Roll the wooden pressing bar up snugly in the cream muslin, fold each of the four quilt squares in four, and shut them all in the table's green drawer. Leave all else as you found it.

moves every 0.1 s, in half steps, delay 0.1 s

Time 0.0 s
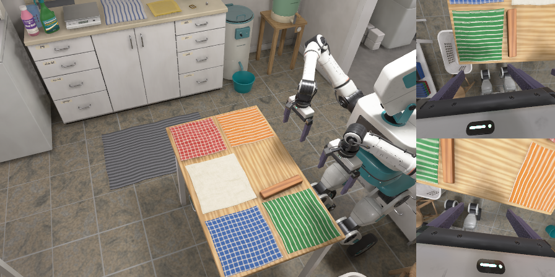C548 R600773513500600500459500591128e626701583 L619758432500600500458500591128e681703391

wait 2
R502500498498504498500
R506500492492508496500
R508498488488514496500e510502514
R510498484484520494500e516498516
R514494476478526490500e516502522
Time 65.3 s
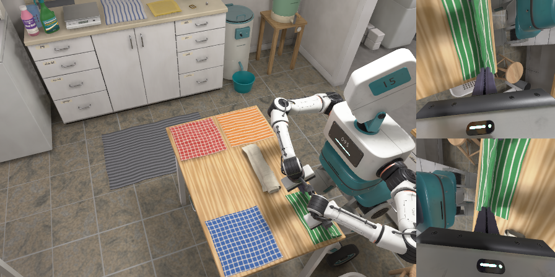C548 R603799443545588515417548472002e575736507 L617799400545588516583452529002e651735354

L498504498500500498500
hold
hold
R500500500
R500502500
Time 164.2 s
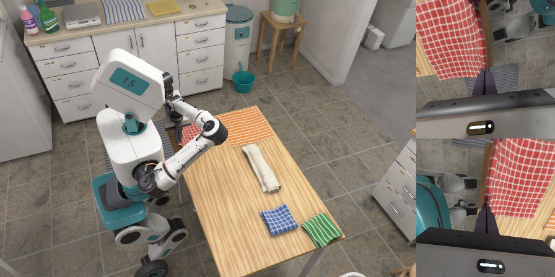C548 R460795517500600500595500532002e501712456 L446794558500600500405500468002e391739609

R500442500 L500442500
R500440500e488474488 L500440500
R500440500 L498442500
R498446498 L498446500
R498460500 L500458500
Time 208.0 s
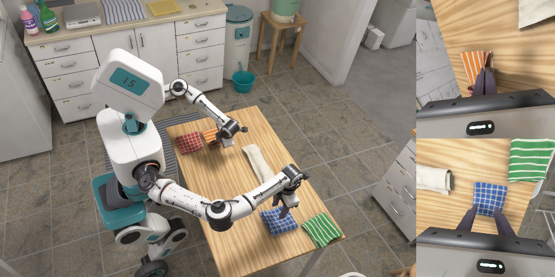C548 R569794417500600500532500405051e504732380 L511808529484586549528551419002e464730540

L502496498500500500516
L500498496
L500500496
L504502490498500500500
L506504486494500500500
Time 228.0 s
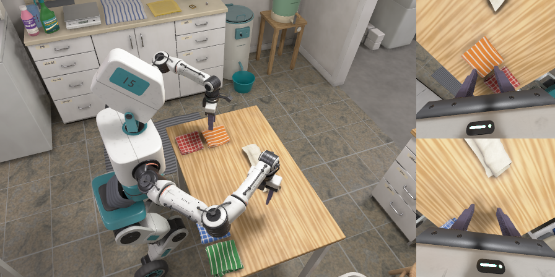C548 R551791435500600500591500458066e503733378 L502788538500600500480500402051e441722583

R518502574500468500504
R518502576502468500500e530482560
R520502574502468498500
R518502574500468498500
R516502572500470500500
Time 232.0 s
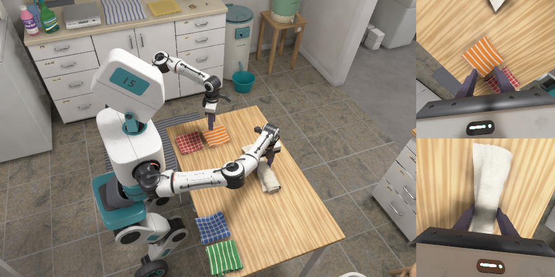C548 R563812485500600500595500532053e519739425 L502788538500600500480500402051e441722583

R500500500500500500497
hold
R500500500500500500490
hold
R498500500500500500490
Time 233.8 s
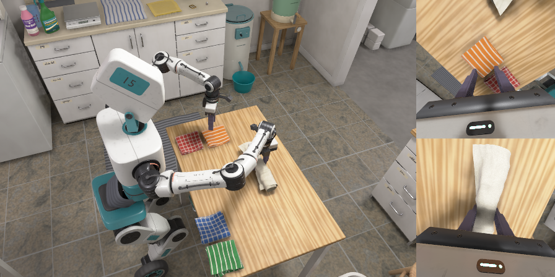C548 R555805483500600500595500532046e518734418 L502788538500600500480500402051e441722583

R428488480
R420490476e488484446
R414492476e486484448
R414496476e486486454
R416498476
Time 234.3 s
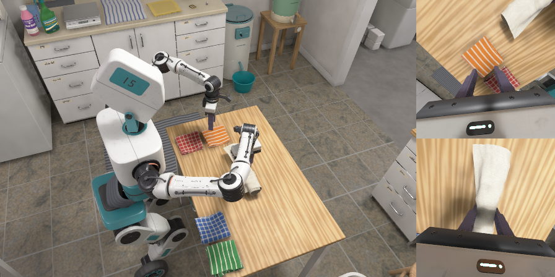C548 R534803477501600500595499532046e515730404 L502788538500600500480500402051e441722583

R418500478
R416502478
R412504476
R412506476e490496474
R418508478e492496480
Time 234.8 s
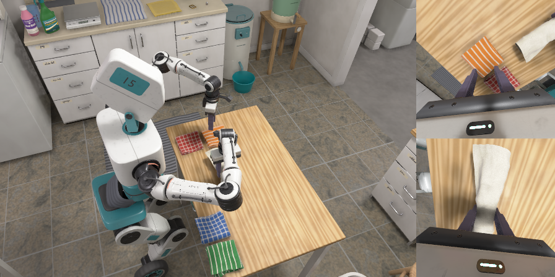C548 R511804471501600500595499532046e512730396 L502788538500600500480500402051e441722583

R430510480e494496486
R444512484e496498492
R460516488
R474520492
R484524494
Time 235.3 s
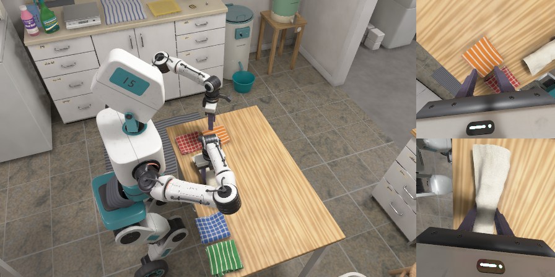C548 R497808467500600500595500532046e511730394 L502788538500600500480500402051e441722583

R488522496
R494514498
hold
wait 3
R500500500500500500518
hold
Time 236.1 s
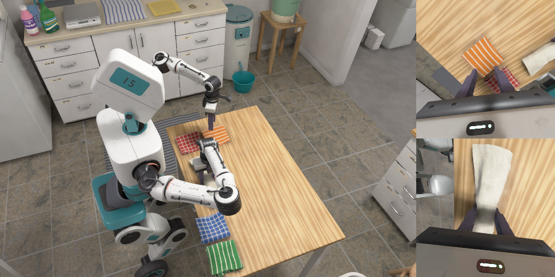C548 R495811466500600500595500532046e512731394 L502788538500600500480500402051e441722583

hold
hold
hold
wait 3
R500484500
R500466500
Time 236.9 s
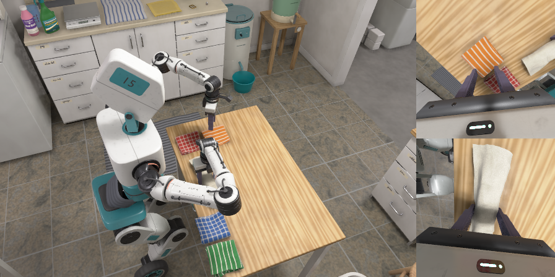C548 R495811466500600500595500532064e511731394 L502788538500600500480500402051e441722583

R500456500
R502456500500500500490
R508458496500500500491
R512462494
R508476496
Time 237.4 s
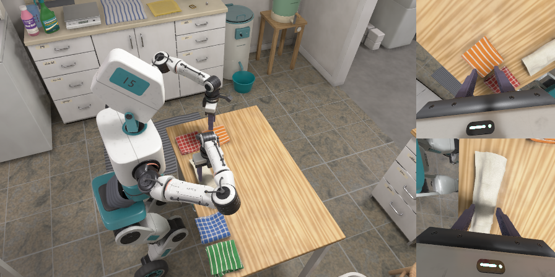C548 R496800466500600500595500532064e509727391 L502788538500600500480500402051e441722583

hold
hold
hold
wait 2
B496500499
B487500496
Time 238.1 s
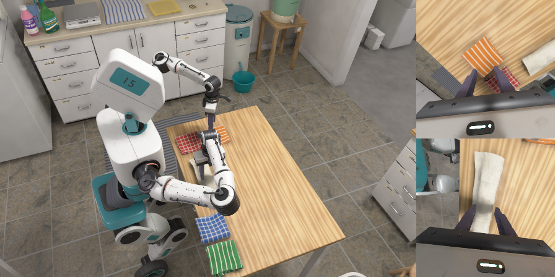C548 R497798465500600500595500532055e508727391 L502788538500600500480500402051e441722582

B474500493
R498498498 L498498498500500500500 B462500489
B451501486
B443501483
B438501482
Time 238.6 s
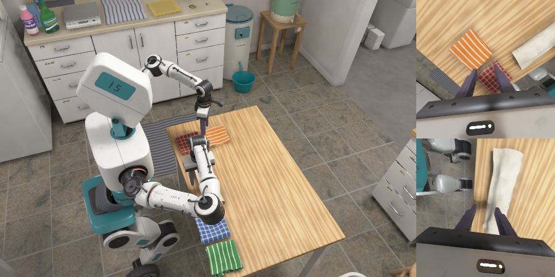C548 R480798454499600500596501529055e485727377 L487788526500600500477500403051e426722572

B437501482
B440501483
B445501484
B452501486
B462500489
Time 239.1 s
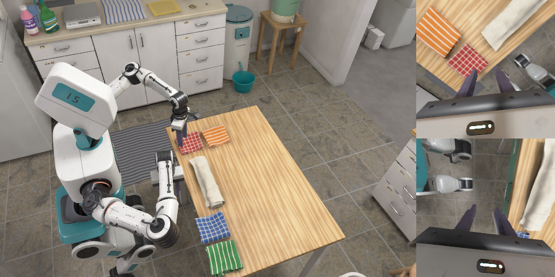C548 R449798436500600500597500522055e450727360 L461788507500600500470500405051e404722557

B474500492
B488500496
hold
hold
L500500500
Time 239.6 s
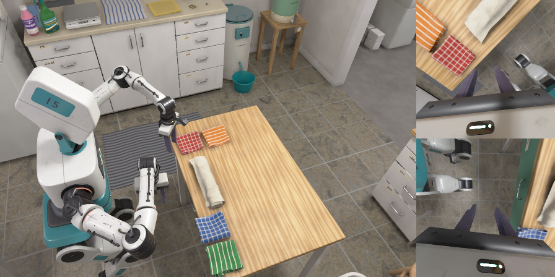C548 R440798431500600500598500520055e442727356 L453788502500600500468500405051e399722554

hold
hold
hold
R512512502508498496500
R522524502514494494497
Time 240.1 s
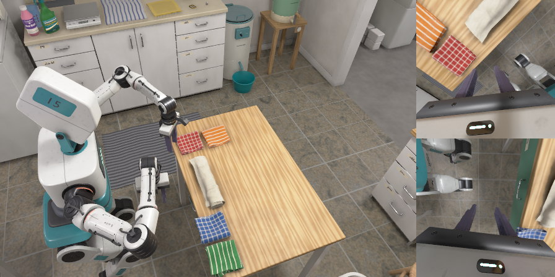C548 R441799432501600502598499521055e442728355 L453788503500600500468500405051e399722554

R530532502518492492500
R534534504522490490500
R538538504524490488500
R540540504526488486500
R540542504526488486500
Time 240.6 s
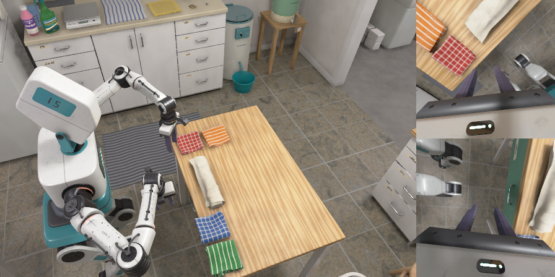C548 R450808432509597523595484528052e435739342 L453788502500600500468500405051e399722554

R538542504524488484497
R538540506524486484500
R534536506524486482500
R530534504522488480500
R526530504520488480500
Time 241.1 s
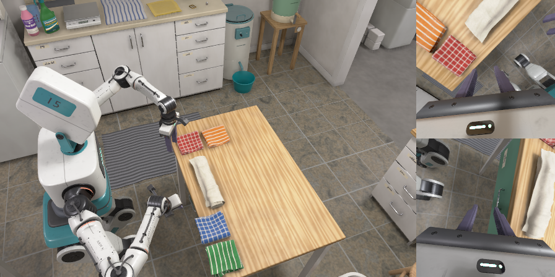C548 R460819434519587545586463534049e424748333 L453788502500600500468500405051e399722554

R520528506518488480500
R516526504516488478497
R514524504516488476500
R514522504516488474500
R512522504516490472500
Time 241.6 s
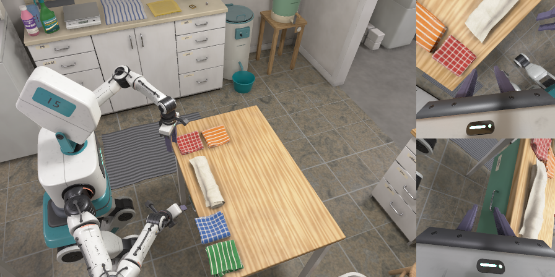C548 R464826435530573561572440536046e417752328 L453788502500600500468500405051e399722554

R512520506514490470497
R510518504512490472500
R510514504510490476500
R508512504510492478500
R506512504508494480500
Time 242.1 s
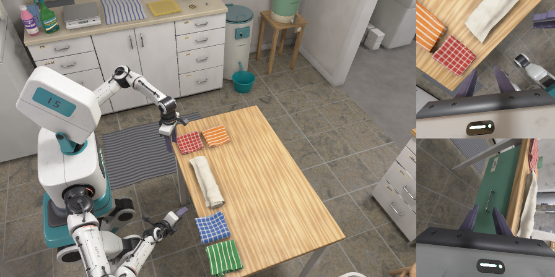C548 R467831436540557571552421534043e415756327 L453788502500600500468500405051e399722554

R502510502506494482500
R504508502506494482500
R504508502506494484500
R504510502506494484500
R504510504506494482500e482534496
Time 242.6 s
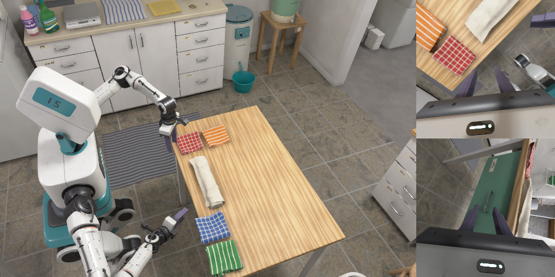C548 R468834437544546577537413532043e413762327 L453788502500600500468500405051e399722554

R504510504506494482497e480542500
R504512500506494482500e486534502
R506512502508494480500
R506508502506494480500
R502508502504494484500
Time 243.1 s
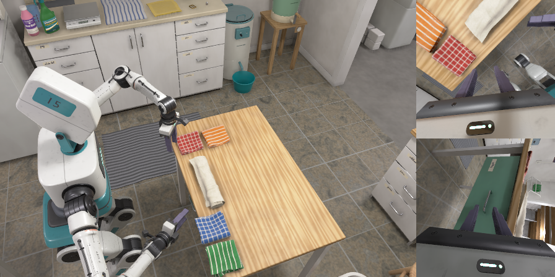C548 R469837438547534582519406528040e410770328 L453788502500600500468500405051e399722554

hold
R500502502502498498500
hold
hold
hold
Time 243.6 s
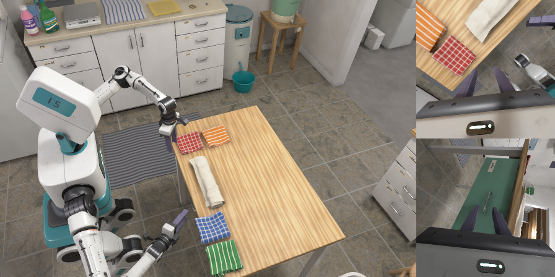C548 R470837438546531583515405527040e411771328 L453788502500600500468500405051e399722554

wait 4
R502500502
hold
hold
hold
R504504510504504508495
R508506524510508518488
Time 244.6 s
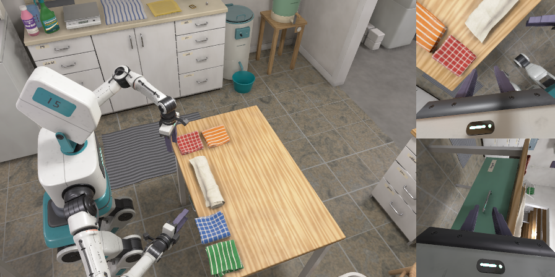C548 R470837439546531583518405526040e411772329 L453788502500600500468500405051e399722554

R512508532514510524500
R514508534514510526485
R514510532512508520500
R514510530508504512500
R514510526504502506500
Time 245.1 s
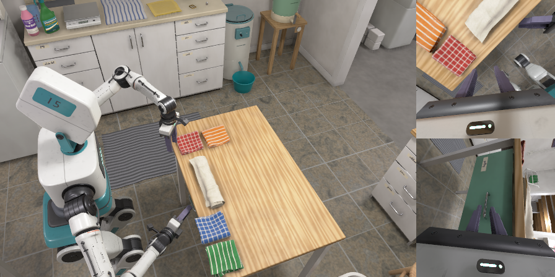C548 R474840448547530583537408513025e413782333 L453788502500600500468500405051e399722554

R514510524
R514508524
R512508522
R510508518
R508508512
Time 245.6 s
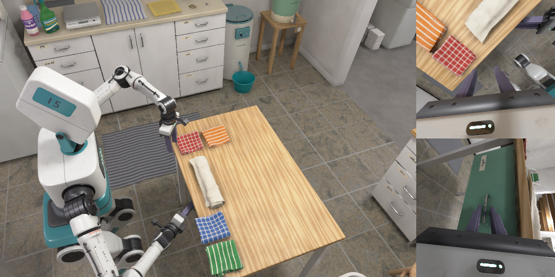C548 R477842454547530583538408512025e414789338 L453788502500600500468500405051e399722554

R506504506
hold
hold
R500500500
hold
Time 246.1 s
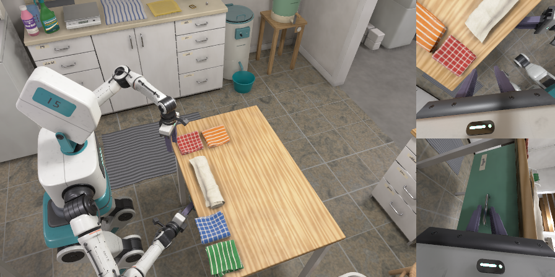C548 R478843455547530583538408513025e414790339 L453788502500600500468500405051e399722554

hold
R500500500500500500475
hold
hold
hold
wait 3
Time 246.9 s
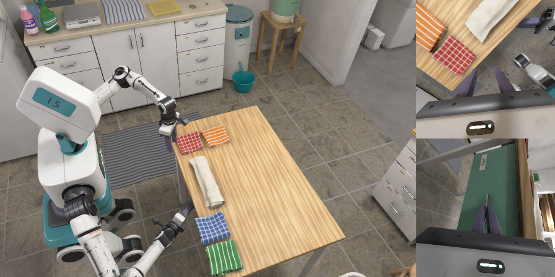C548 R478843455547530583537408513009e414790339 L453788502500600500468500405051e399722554

hold
R496500498e490504498
R490500496e486504496
R482500494e488498492
R476500492
R468500490
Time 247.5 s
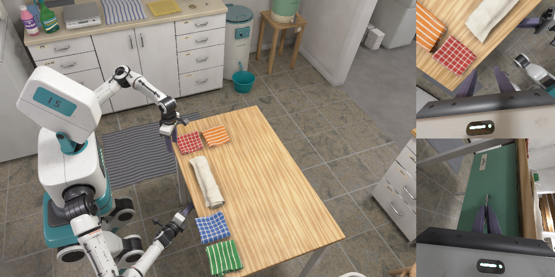C548 R477843455547530583537408512009e412791338 L453788503500600500469500405051e399722555

R464500488
R458500486
R454500484
R448500482
R444500482
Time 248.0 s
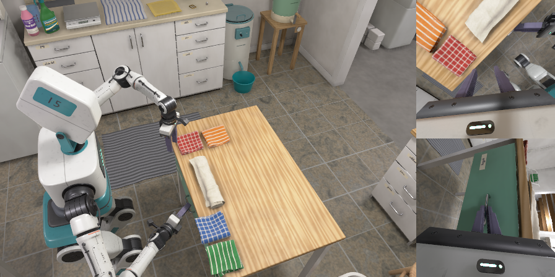C548 R470843452547530583537408512009e409788335 L453788503500600500468500405051e399722554

R438500480
R434500478
R430500478
R430500478500498504500
R428500476
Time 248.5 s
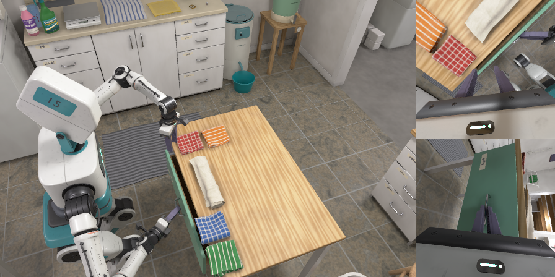C548 R457842448548530583537408512009e405782330 L453788502500600500468500405051e399722554

R428500478
R428500478
R430500478
R434500480
R436500480
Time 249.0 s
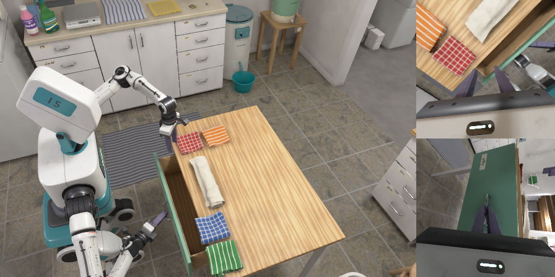C548 R442842442548530582537408512009e402777326 L453788502500600500468500405051e399722554

R440502482
R444502484
R450502486
R456500488
R468500492
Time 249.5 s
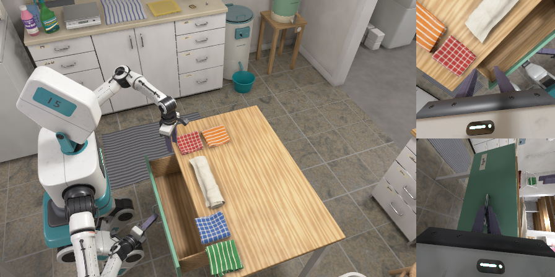C548 R431842439548530582537408512009e400774325 L453788502500600500468500405051e399722554

hold
hold
R482502496
R480502496
R478502496
hold
